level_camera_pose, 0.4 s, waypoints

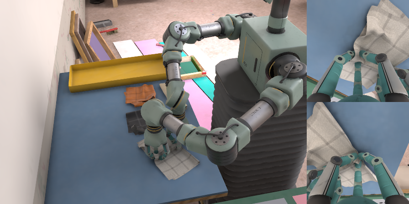R 50 945 902, 0 100 -1, 90 -1 -44, 3, tips 0 -9 147, 7 4 147, -10 6 147. L -39 945 844, 0 100 0, -6 0 100, 9, tips 0 12 147, 6 -3 148, -17 -10 147. Base. Camera 961, -3 62 78, 100 5 0
R513736476500600499590499456003t500500500i500500500m500500500 L490736461500600500494500600009t500500500i500500500m500500500 B500500500

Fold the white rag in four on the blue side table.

R513737476500600499590499456011t500519489i478487483m521488486 L491737461500600500494500600001t500483491i478513484m521512488
